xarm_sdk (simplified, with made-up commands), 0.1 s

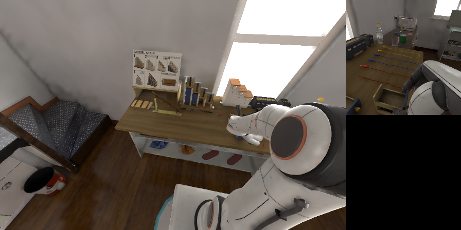R 551 -214 85, 49 -4 -87, -6 -100 1, 21, tips 21 36 176, 22 94 178, 9 62 95, -14 58 85, -30 57 76. Base. Camera 20 170 718, 69 13 -71, 18 -98 0
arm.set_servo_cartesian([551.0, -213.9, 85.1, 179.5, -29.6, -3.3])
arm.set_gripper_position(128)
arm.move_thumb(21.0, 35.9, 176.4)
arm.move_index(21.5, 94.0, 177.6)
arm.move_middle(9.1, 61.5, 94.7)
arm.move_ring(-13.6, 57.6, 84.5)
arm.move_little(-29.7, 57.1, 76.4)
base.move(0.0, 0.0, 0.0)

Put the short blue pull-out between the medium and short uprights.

arm.set_servo_cartesian([584.0, -175.1, 113.4, 179.9, -28.9, -3.0])
arm.set_gripper_position(35)
arm.move_thumb(23.1, 58.6, 170.7)
arm.move_index(24.5, 73.6, 171.4)
arm.move_middle(9.1, 61.5, 90.7)
arm.move_ring(-14.6, 58.6, 80.5)
arm.move_little(-29.7, 58.1, 73.4)
